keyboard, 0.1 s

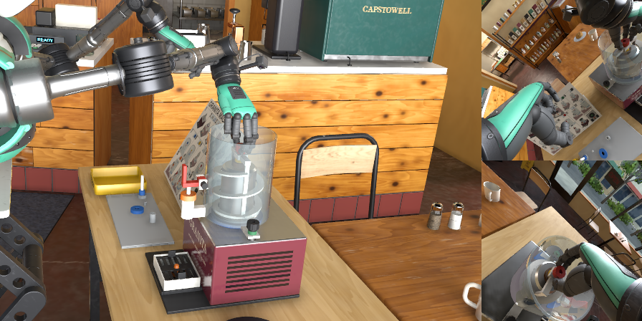R 39 451 1283, 1 100 0, 46 -1 -89, 25, tips 15 27 125, 24 67 126, 6 67 126, -10 40 66, -22 39 60. L -128 369 1522, 0 100 0, -99 0 -14, 29, tips 16 -16 107, 16 -78 108, 6 -44 74, -10 -40 66, -22 -39 60. Base. Camera 790, 3 36 93, 100 -8 0

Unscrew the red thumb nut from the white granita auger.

R> x18 thumb 0 2 -1 index 0 2 -1 middle 0 -2 -1
